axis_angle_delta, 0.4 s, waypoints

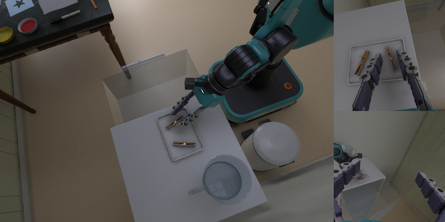R 516 -12 1221, 71 70 -7, 70 -70 15, 116. L 659 306 932, 69 5 -72, 7 -100 0, 34. Camera 722 526 1568, -5 -37 -93, -94 34 -9

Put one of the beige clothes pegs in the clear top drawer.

right position: 0.0 0.0 0.0; rotation: 0.45 -0.89 -0.01 0.1
left position: 1.3 0.2 -2.2; rotation: 0.01 0.05 -1.00 1.3
